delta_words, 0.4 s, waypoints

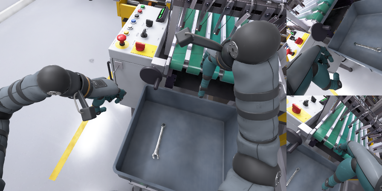R 187 338 304, 0 100 0, 29 0 96, 96, tips 15 -12 123, 21 106 124, 4 106 125, -13 107 122, -28 104 102. L -90 460 275, 0 100 -1, -77 -1 -64, 21, tips 17 -21 106, 17 -70 107, 6 -44 75, -10 -40 66, -21 -39 59. Camera 710, 3 82 58, 100 -4 0

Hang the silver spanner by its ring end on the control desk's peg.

R right 0 tipaway 0 L right 80 down 43 near 14 cw 17 close 4t500497500i500502500m500501500r500500500l500500501
